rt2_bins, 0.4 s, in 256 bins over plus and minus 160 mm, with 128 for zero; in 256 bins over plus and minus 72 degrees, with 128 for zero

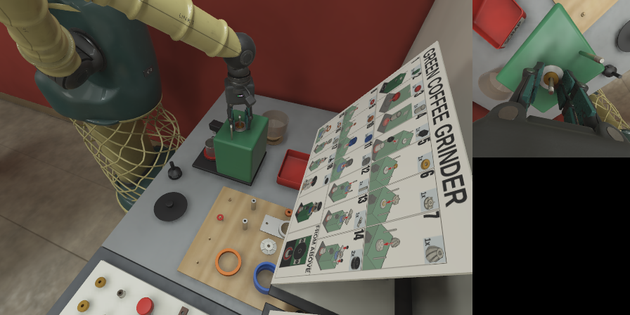R 649 -143 972, 0 0 -100, -88 -48 0, 36. Camera 879 -715 1491, -26 61 -75, 93 37 -2

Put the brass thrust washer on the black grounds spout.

0 128 127 136 128 128 128 174
